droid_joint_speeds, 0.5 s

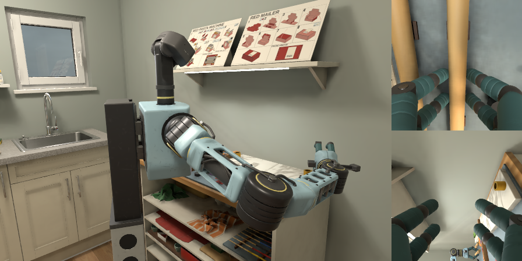R joints 42 68 -52 101 -9 28 -100, 569 -177 1090, 56 83 0, 0 0 -100, 45, tips 19 -31 131, 19 31 131, -19 31 131, -19 -31 131. L joints -41 66 52 73 70 -92 -9, 258 691 907, 0 0 -100, -90 -44 0, 19, tips 19 18 132, 19 -17 132, -19 -17 132, -19 19 132. Torso joints 717. Base. Camera -85 -911 1368, 25 95 -20, 96 -26 -2

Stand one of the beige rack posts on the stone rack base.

[0.00, 0.00, 0.00, 0.00, 0.00, 0.00, 0.00, 0.59, 0.000, 0.000, 0.000, 0.000, 0.000, 0.000, 0.000, 0.000, 0.000, 0.000, 0.000, 0.000, -0.01, -0.01, 0.02, 0.01, -0.01, -0.01, 0.00, 0.99, 0.000, -0.030, -0.014, 0.000, 0.041, -0.024, 0.000, 0.041, -0.024, 0.000, -0.043, -0.023, 0.000, 0.000, 0.000, 0.000]
